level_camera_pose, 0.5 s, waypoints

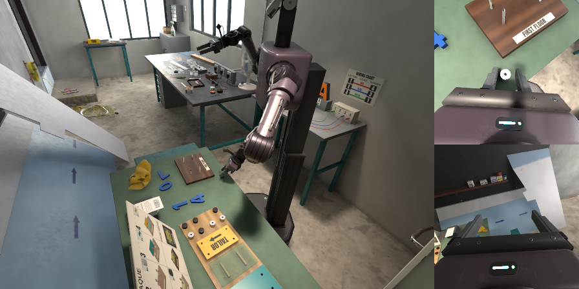R -95 290 1404, -93 29 -21, -22 2 98, 110. L 46 838 942, -55 82 15, 26 0 97, 38. Base. Camera 878, 1 57 82, 100 -2 0
R476573601407529479478502598110 L512710486445582515526500597038 B500500500

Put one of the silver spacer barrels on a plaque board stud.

L511715485445582515526500597038
